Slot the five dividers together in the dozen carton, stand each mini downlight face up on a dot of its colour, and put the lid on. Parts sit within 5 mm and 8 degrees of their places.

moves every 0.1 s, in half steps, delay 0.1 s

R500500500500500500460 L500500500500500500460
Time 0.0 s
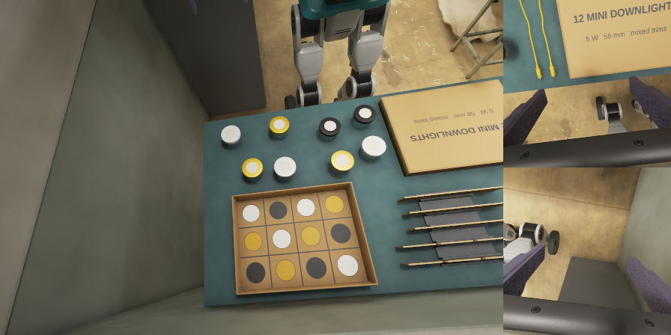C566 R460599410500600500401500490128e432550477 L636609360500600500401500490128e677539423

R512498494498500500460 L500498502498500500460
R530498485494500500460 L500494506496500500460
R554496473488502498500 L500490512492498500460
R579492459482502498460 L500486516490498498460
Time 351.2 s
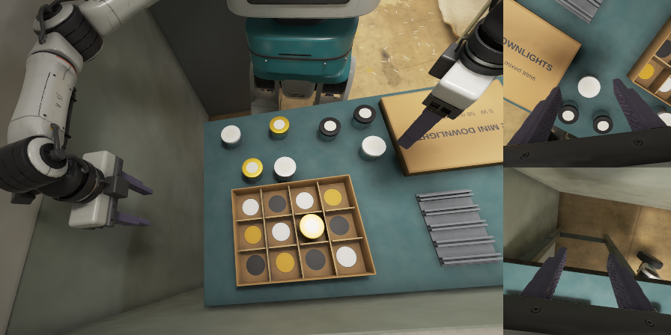C566 R416625279500600500491500600063e398566352 L563612312500600500430500429080e633546338

L469592533e477508468
L472586526e475508466
L480574518e479514470
L490556512
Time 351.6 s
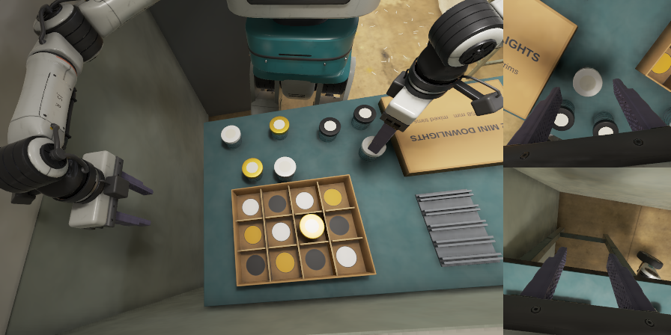C566 R416625279500600500491500600063e398566351 L556632318501600500430500429080e629549330

L496538506
L498518502
L500506500
hold
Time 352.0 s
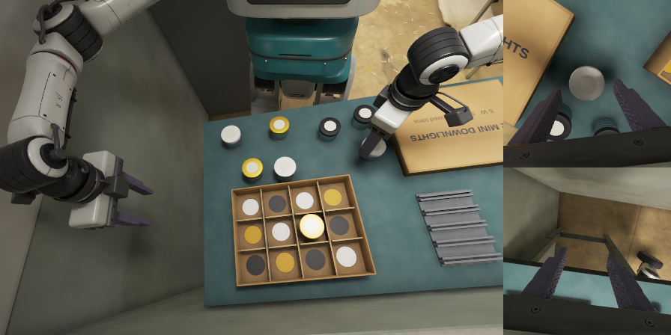C566 R416625279500600500491500600063e398566351 L555641320500600500430500429080e626551327

hold
L504484494
L510466490
L516446484
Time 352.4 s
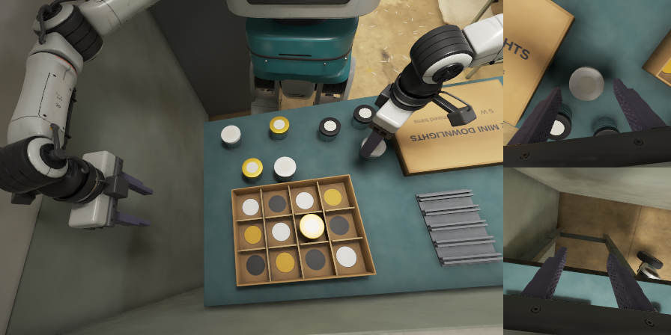C566 R416625279500600500491500600063e398566352 L556638319500600500430500429080e627551328

L522430478
L526414474e521482534
L530406471e517480532
L528412474e510484524
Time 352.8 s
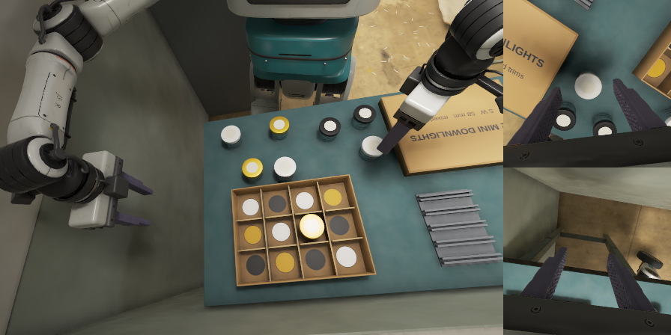C566 R416625279500600500491500600063e398566352 L561622314500600500430499429080e632549335

L524426478e506484518
L518446484e502488510
L512464488
L506482494
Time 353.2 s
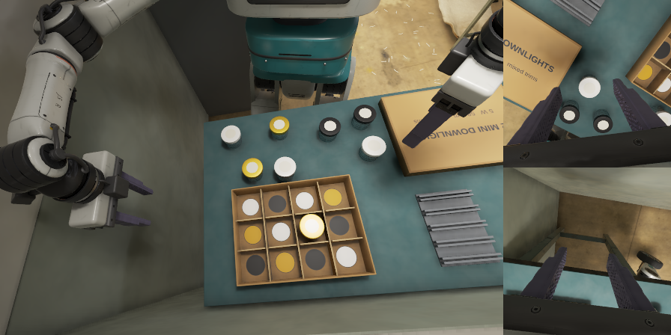C566 R416625279500600500491500600063e398566352 L565607310500600500430500429080e634546339

hold
hold
hold
L494516506
L488532512
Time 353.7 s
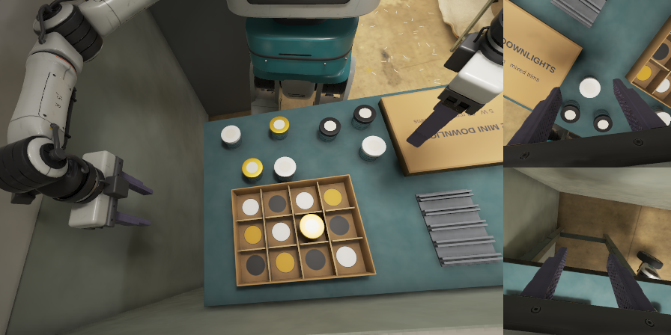C566 R416625279500600500491500600063e398566352 L566606309500600500430500429080e634545339

L480552520
L472570526
L469586531
L467592531e475506466
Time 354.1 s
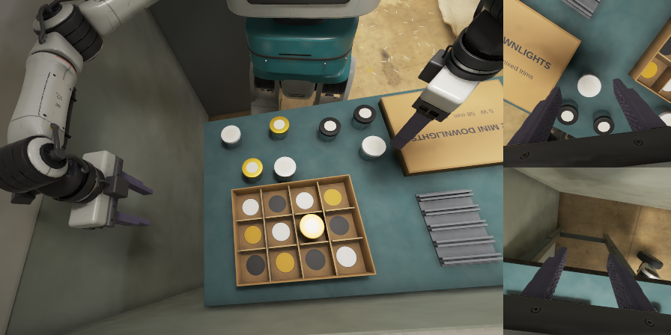C566 R416625279500600500491500600063e398566352 L561617313500600500430500429080e633547336

L472586526
L480574520
L488556512
L496538506
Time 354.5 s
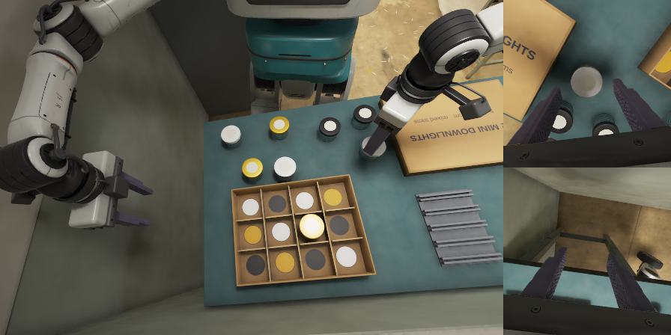C566 R416625279500600500491500600063e398566351 L555635319501600500430500429080e627549329

L498520502
L500506500500502500500
hold
hold
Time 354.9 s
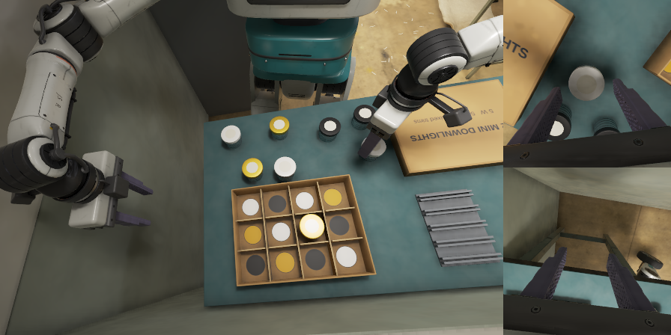C566 R416625279500600500491500600063e398566351 L555641320500600500429500429080e626551327

L504484496
L510466490
L518446484
L522430478e523482534
